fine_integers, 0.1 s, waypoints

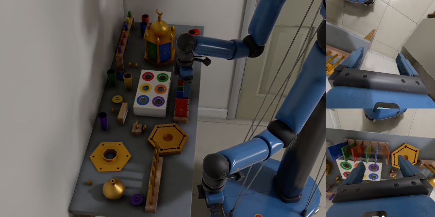R 441 -142 197, 0 1 -100, 0 100 1, 94. L 470 432 203, 0 0 -100, 0 100 0, 94. Base. Camera 724 1082 1404, -11 -67 -73, -99 16 0
44137,-14151,19706,-3,31414,92,9400,47005,43225,20288,0,-31411,12,9400,0,0,0

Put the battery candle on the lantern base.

43126,-19247,19078,10,31411,19,5800,46976,43188,20343,0,-31413,1,9400,32,54,7
